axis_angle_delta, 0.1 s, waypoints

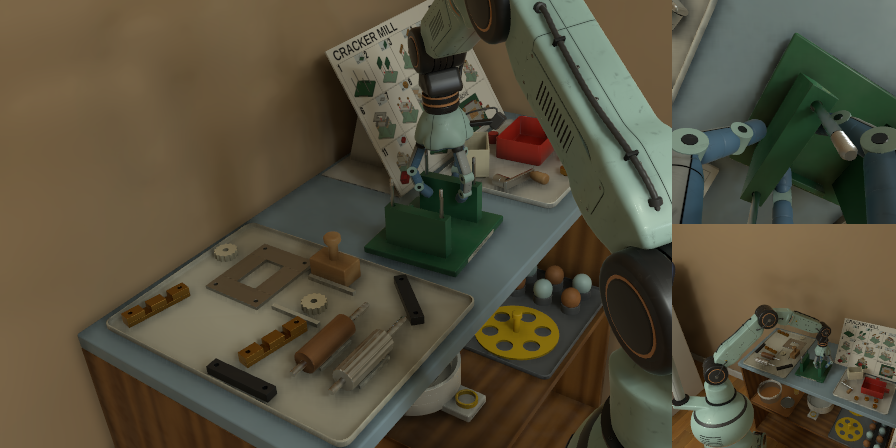R 263 -537 69, -6 -1 -100, 33 94 -3, 46, tips 0 -26 144, 30 15 146, -31 16 146. Base. Camera 113 622 713, 25 -82 -52, -97 -24 -9

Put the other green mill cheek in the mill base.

position: 0.0 0.0 0.0; gripper: 6.9; thumb: 0.0 -0.9 0.4; index: 0.8 0.8 0.1; middle: -0.6 0.9 0.1
base: -0.1 0.0 0.0
